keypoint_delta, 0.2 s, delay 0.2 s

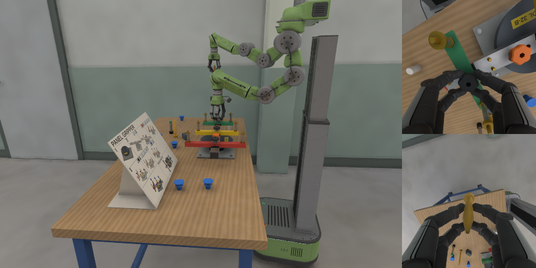R 103 204 2105, 0 100 0, 95 0 -32, 11, tips 19 -13 147, 18 13 147, -18 6 144, -18 -6 144. L 95 432 1519, 0 100 1, -56 1 -83, 17, tips 19 15 145, 18 -18 146, -18 -11 144, -18 11 144. Base. Camera 572, -1 33 94, 100 2 0

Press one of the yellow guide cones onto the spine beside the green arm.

R501499499509501497489501504t500510496i501486494m500494497r500507497 L501499499499501529502501467t499484493i500528487m500520490r500481490 B500500500
